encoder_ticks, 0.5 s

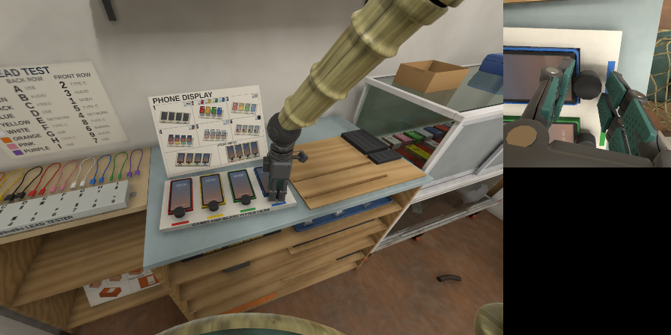R joints 150 6 22 123 -28 -34 131, 592 -79 902, 0 0 -100, -100 2 0, 41. Torso joints 532. Base. Camera 135 0 1389, 76 0 -65, 1 -100 0
3759,2112,2297,3447,1732,1663,3544,41,532,0,0,2048

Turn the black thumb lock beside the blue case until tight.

3728,2178,2350,3446,1603,1616,3299,41,532,0,0,2048
